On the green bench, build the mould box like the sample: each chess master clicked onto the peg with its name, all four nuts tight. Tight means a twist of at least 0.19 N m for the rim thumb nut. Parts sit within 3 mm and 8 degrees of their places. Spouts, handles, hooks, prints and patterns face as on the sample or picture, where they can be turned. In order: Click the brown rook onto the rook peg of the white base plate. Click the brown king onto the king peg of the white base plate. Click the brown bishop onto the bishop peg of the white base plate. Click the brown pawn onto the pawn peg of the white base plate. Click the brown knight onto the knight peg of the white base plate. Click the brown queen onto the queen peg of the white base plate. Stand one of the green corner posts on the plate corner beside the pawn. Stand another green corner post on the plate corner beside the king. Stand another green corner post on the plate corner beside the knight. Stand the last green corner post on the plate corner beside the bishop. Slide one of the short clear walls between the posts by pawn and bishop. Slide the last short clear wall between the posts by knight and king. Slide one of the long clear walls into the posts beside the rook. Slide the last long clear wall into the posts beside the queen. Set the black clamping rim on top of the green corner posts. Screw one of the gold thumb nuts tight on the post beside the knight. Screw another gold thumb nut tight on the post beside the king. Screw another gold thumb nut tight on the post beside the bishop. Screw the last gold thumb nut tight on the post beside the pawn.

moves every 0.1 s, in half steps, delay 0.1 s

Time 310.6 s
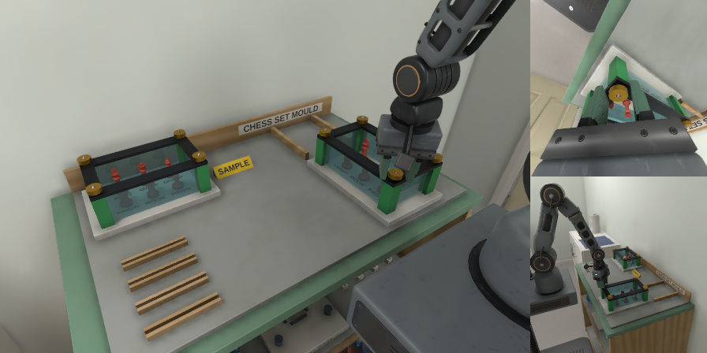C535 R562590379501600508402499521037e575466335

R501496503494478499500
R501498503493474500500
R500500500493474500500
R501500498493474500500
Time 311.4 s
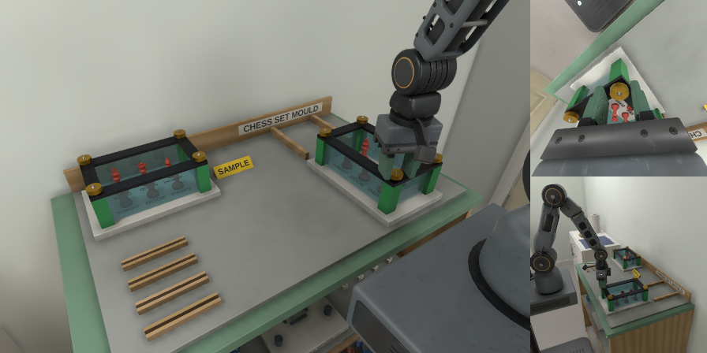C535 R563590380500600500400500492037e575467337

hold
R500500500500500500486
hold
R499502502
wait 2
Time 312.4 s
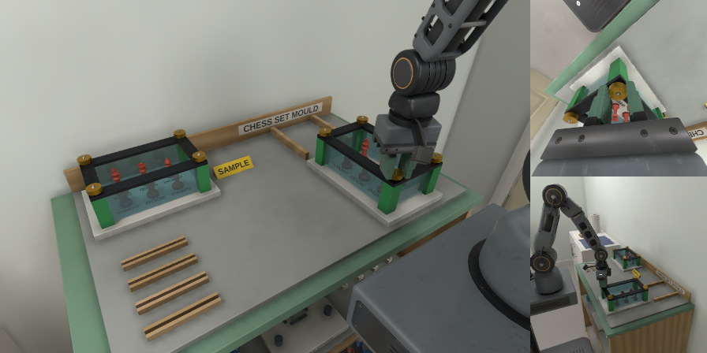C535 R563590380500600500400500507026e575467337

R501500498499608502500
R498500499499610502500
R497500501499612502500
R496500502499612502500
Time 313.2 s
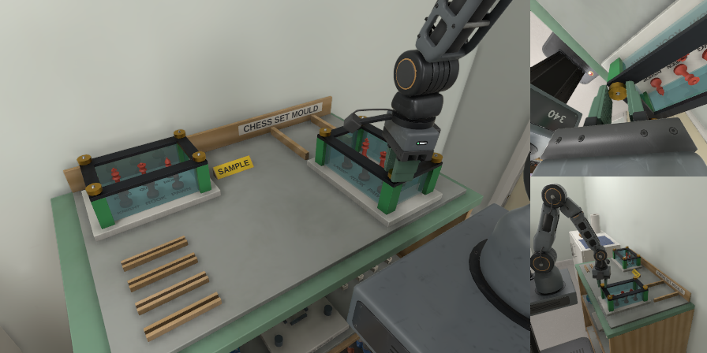C535 R564590379501600499515501599025e575467337

R494500510501612503500
R495500511502610501500
R494500513502610501500
R496500514503610502500
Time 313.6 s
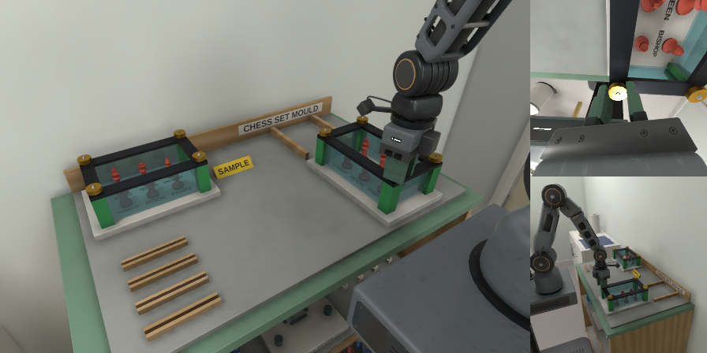C535 R563590378500600498584501555025e575467337

R498500515504610500500
R500500516504612500500
R502500515503612499500
R502500515503610499500
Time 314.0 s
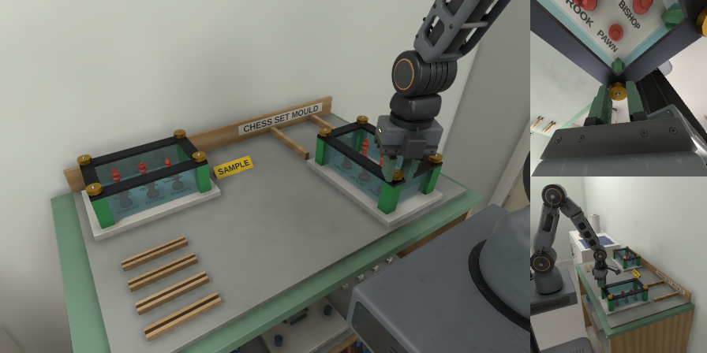C535 R562590378500600498597500474026e575467337

R502500513503610499500
R503500511503612499500
R503500511503612499500
R505500510503610499500
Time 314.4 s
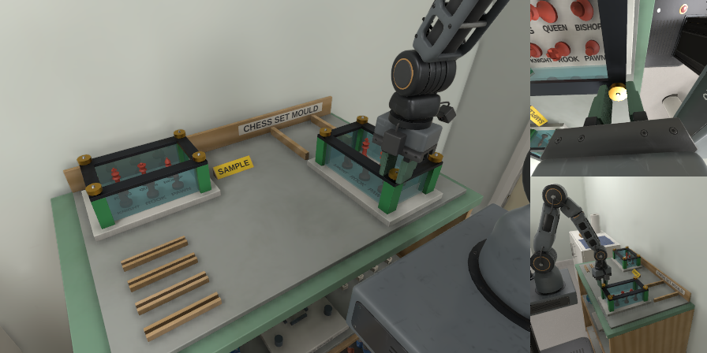C535 R562590379499600499545499411025e575467337

R505500508501610498500
R505500508501610498500
R504500505501610498500
R505500503500610500500
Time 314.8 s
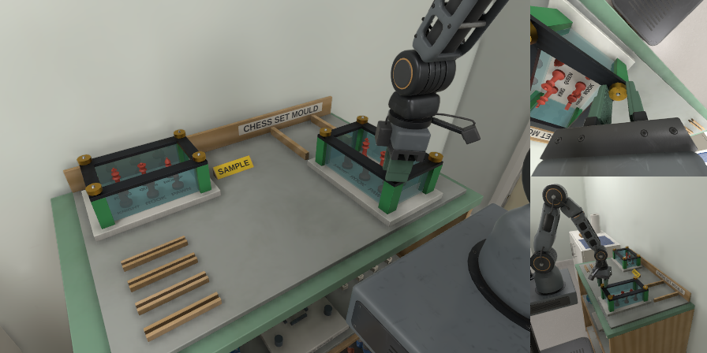C535 R562590380499600500464499407025e575467338

R503500502500610500500
R504500500500586500500
R503500499500540500500
R503500499498510499500
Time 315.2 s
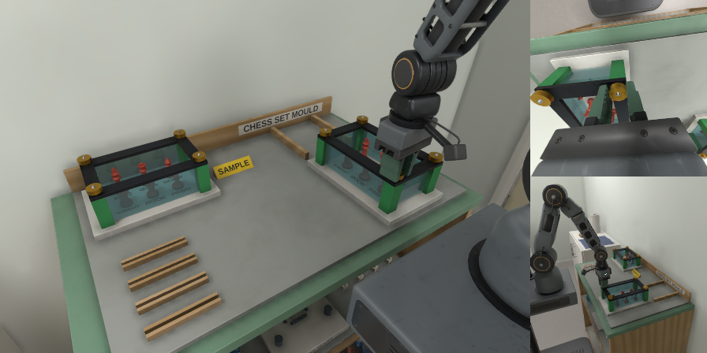C535 R563590380499600500413500451025e575467338

hold
hold
R501500498500498500510
R501500498500498500509
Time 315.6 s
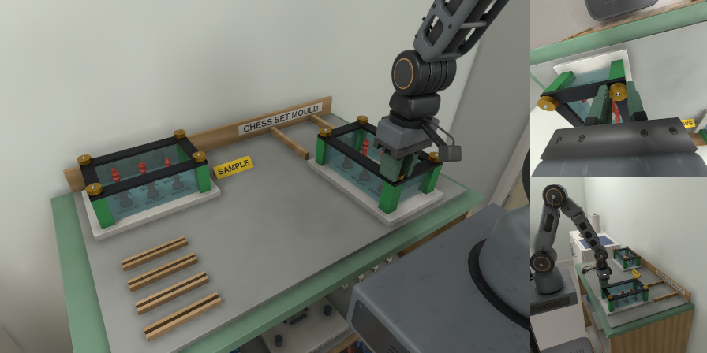C535 R563590380499600500412500452025e575467338

hold
hold
R500500500500474500500
R500500500501430498500
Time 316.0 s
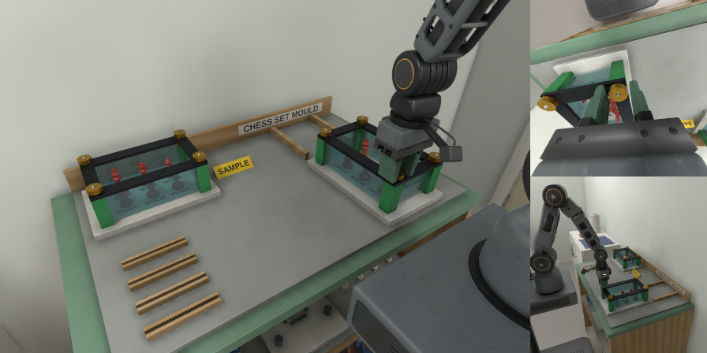C535 R563590380499600500416500445034e575467338

R500500500501400498500
R500500500500392500500
R500500500500390500500
R500500500500390500500
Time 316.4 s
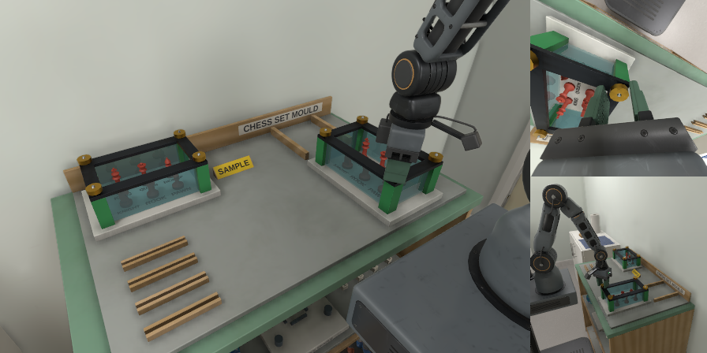C535 R563590380500600500480500402034e575467338

R500500500501390498500
R501500503501390498500
R500500500500390500500
R500500500500390500500
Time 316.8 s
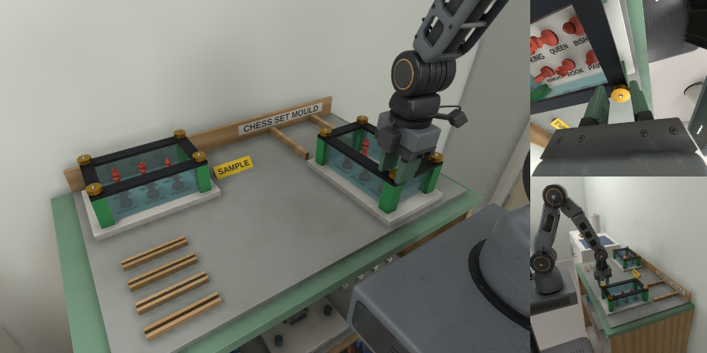C535 R563590380500600500559500419034e575467338

R500500500500390500500
R500500500500390500500
R500500500501388498500
R500500500501388498500
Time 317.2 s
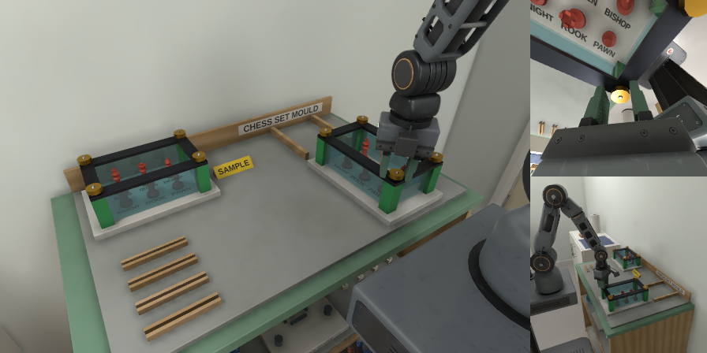C535 R563590380500600500600500490034e575467338

R500500500500390500500
R500500500500390500500
R500500500500390500500
R500500500501390498500
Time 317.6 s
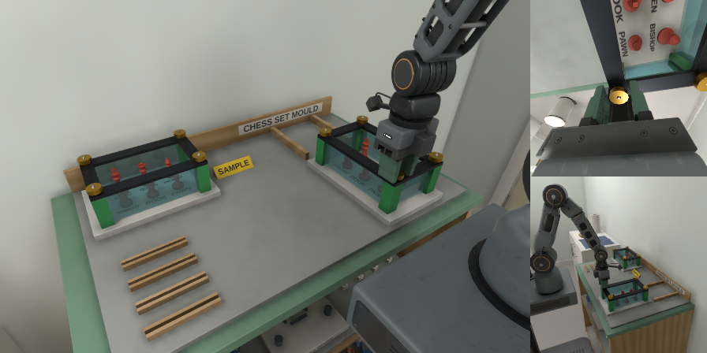C535 R563590380500600500574500567034e575467338

R500502500501390498500
R500500500500390500500
R500500500500390500500
R500500500500390500500
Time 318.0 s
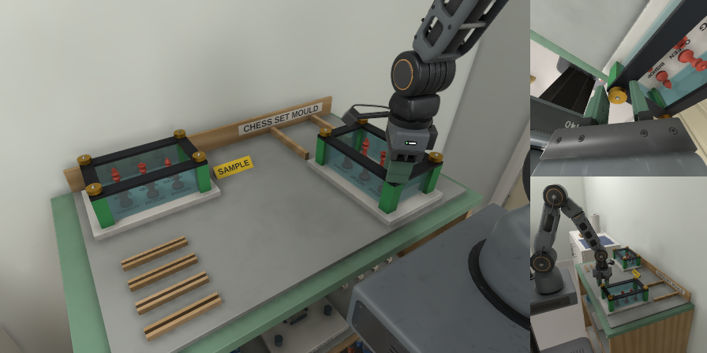C535 R563591380500600500500500600034e575467338

R500500500500390500500
R500500500502390501500
R500500500503388499500
R500500500501388498500
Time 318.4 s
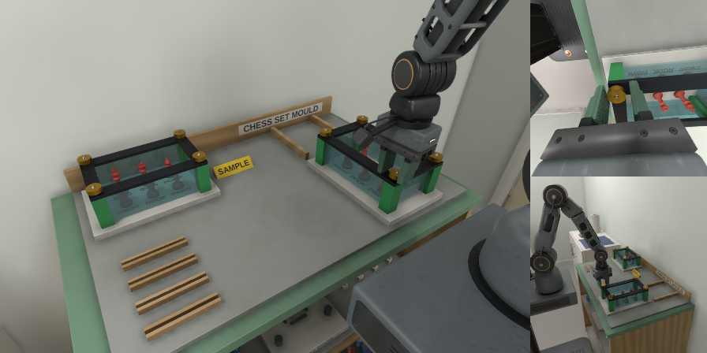C535 R563591380500600500425500567034e575467338

R500500500500414500500
R502500501500460500500
hold
R500500500
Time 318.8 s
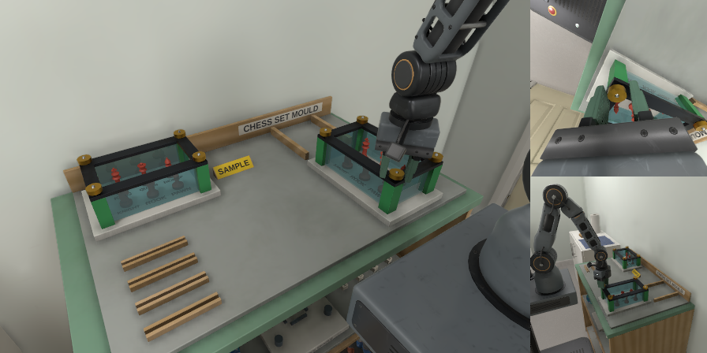C535 R563591380500600500406500533034e575467338

hold
R500500500500500500488
hold
hold
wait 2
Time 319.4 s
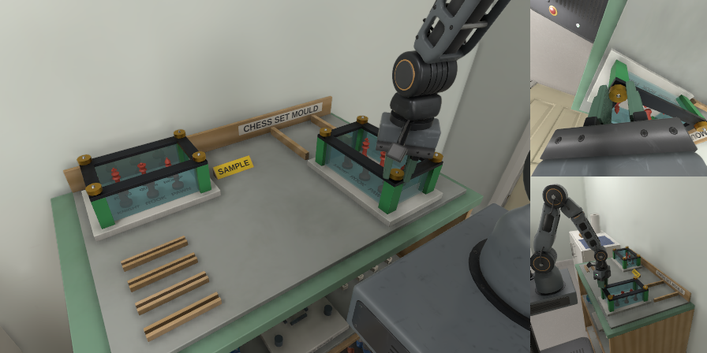C535 R563591380500600500406500533026e575467338

hold
R496500502502526501496
R496500502500570500500
R496500502499600502500
R496500502501610503500
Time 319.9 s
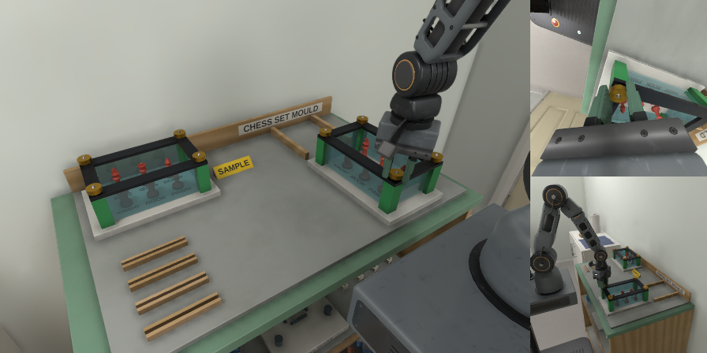C535 R563591379500600500422500563025e575467338

R496500502500612500500
R495500504500612500500
R495500504501612503500
R495500504501612503500
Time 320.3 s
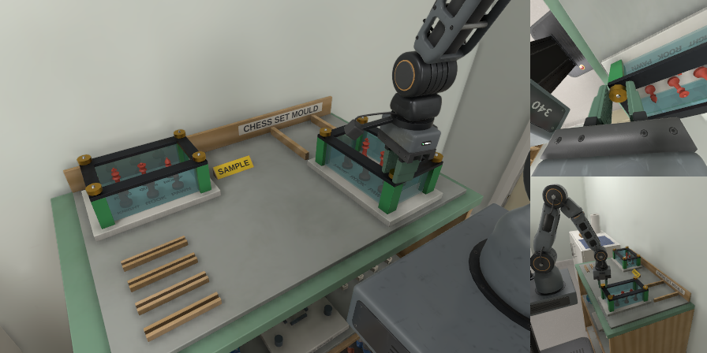C535 R563591379500600500494501600025e575467338

R494500506502612501500
R494500506502612501500
R496500507501612503500
R496500507501612503500
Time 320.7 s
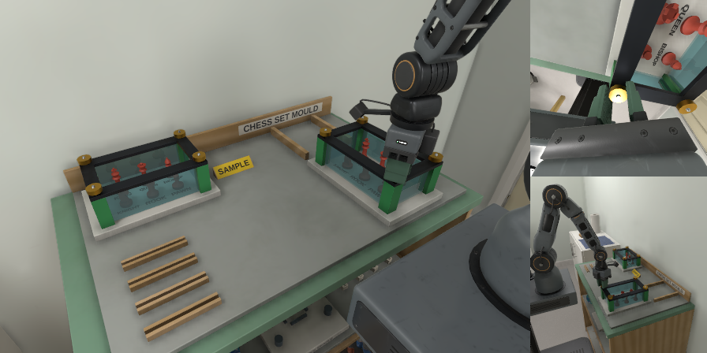C535 R563591379501600499570500571025e575467338

R496500507502612501500
R496500507502612501500
R498500508502612501500
R498500508502612501500
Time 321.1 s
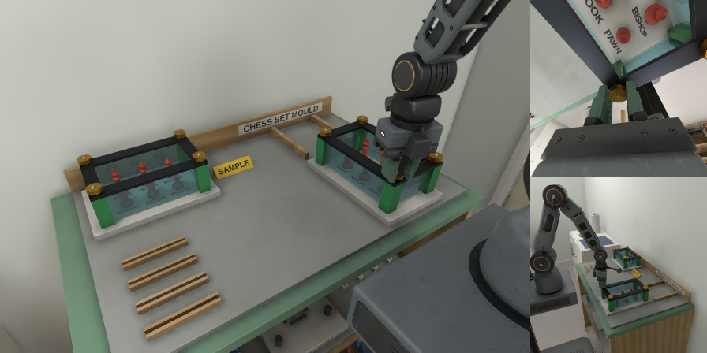C535 R563591379500600499600500496025e575467338

R498500508502612501500
R498500508502612501500
R499500506502612501500
R499500506502614501500
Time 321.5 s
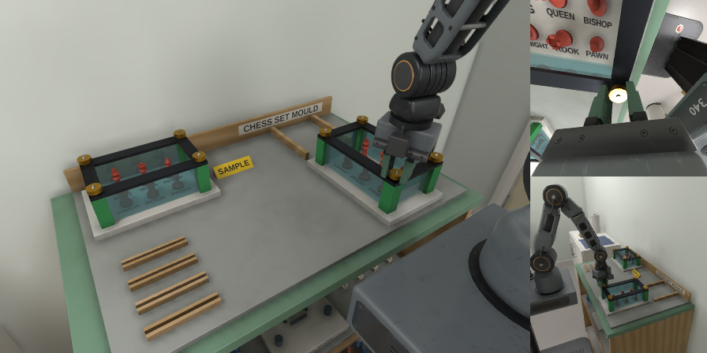C535 R563591379500600499564499423025e575467338

R500500507502614501500
R500500507502612501500
R500500504502612501500
R500500504502612501500
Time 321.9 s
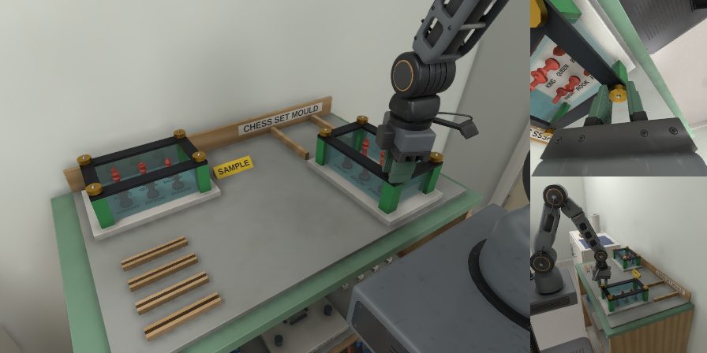C535 R563591379500600499485499401025e575467338

R500500504502612501500
R500500504502612501500
R500500504502586501500
R500500504502542501500
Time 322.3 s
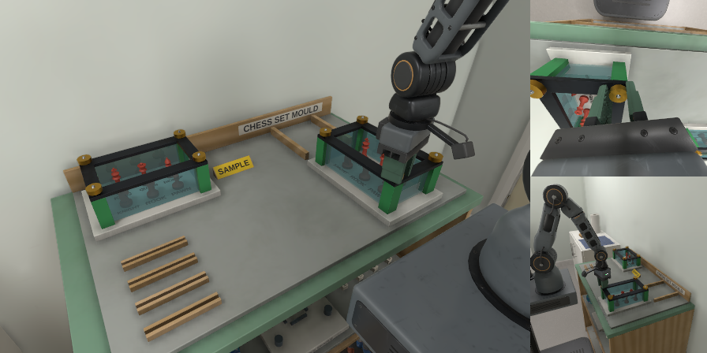C535 R563591379500600500418500443025e575467338

hold
hold
R499500502502502501510
R499500502502502501509
